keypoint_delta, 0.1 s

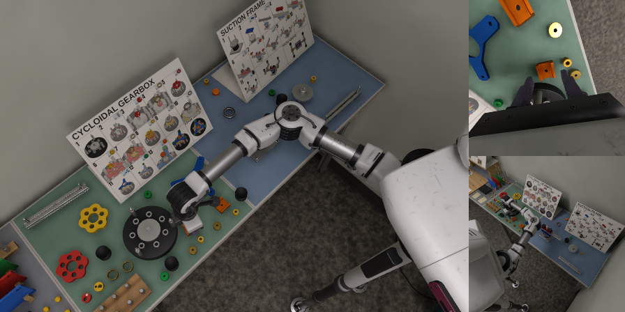R -122 1163 355, 0 100 0, 49 0 -87, 55. Base. Camera 1227, 1 89 45, 100 -1 0

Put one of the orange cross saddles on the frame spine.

R500510499499500500499501500
